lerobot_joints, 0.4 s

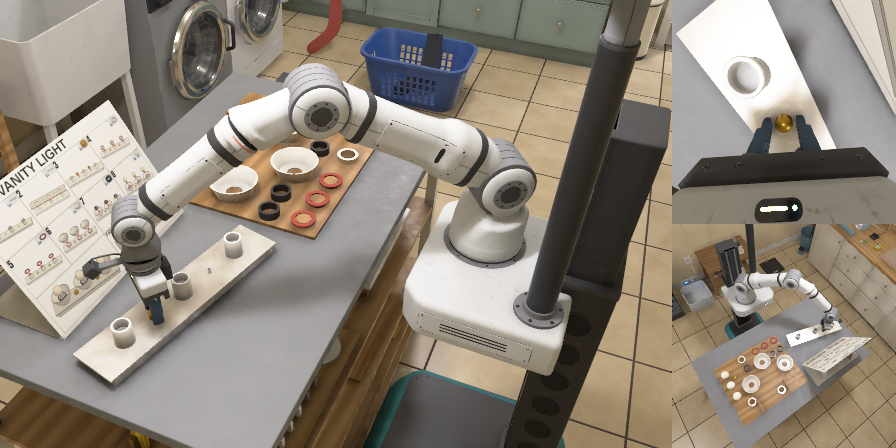R joints -36 55 73 0 53 -18, 596 394 42, 0 0 -100, 81 -58 0, 34. Torso joints 552. Base. Camera -62 1081 1015, 29 -71 -64, -92 -40 2
{"j1.pos": -36.4, "j2.pos": 54.9, "j3.pos": 72.6, "j4.pos": -0.1, "j5.pos": 52.7, "j6.pos": -17.8, "grip.pos": 31, "t1.pos": 552.1, "forward.pos": 0.0, "left.pos": 0.0, "turn_left.pos": 0.0}

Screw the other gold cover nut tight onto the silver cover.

{"j1.pos": -36.3, "j2.pos": 52.2, "j3.pos": 72.3, "j4.pos": -0.1, "j5.pos": 55.7, "j6.pos": -17.8, "grip.pos": 38, "t1.pos": 552.1, "forward.pos": 0.1, "left.pos": 0.0, "turn_left.pos": 0.0}
